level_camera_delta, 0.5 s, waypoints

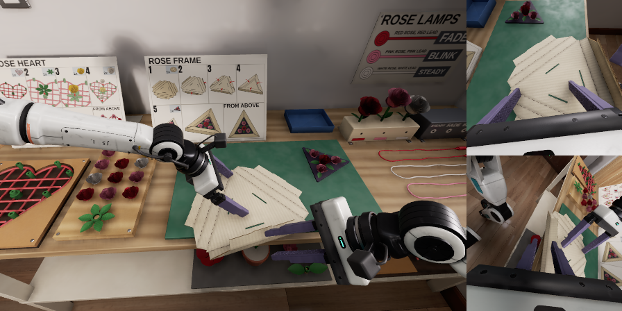R 91 449 187, -65 73 23, -26 -50 83, 37. L 5 484 350, 52 84 16, 29 0 -96, 128. Base. Head 13 44. Camera 1275, 0 70 72, 100 0 0

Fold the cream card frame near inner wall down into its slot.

R493508522500500500500 L498508496497500501500 B500500500
